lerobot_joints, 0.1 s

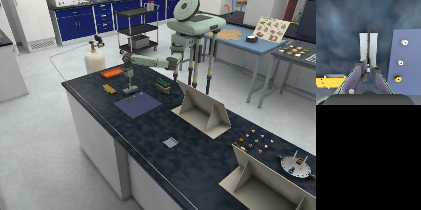R joints -42 99 83 87 82 97 -45, 788 -21 65, 1 0 -100, 2 100 0, 4. Torso joints 610. Base. Camera 1719 1460 1027, -54 -63 -56, -76 65 0
{"j1.pos": -42.0, "j2.pos": 99.0, "j3.pos": 83.0, "j4.pos": 86.8, "j5.pos": 81.8, "j6.pos": 97.1, "j7.pos": -44.7, "grip.pos": 3, "t1.pos": 610.3, "forward.pos": 0.0, "left.pos": 0.0, "turn_left.pos": 0.0}

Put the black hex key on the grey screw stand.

{"j1.pos": -42.4, "j2.pos": 98.9, "j3.pos": 82.9, "j4.pos": 87.6, "j5.pos": 82.1, "j6.pos": 96.6, "j7.pos": -45.0, "grip.pos": 0, "t1.pos": 610.2, "forward.pos": 0.0, "left.pos": -0.1, "turn_left.pos": 0.0}
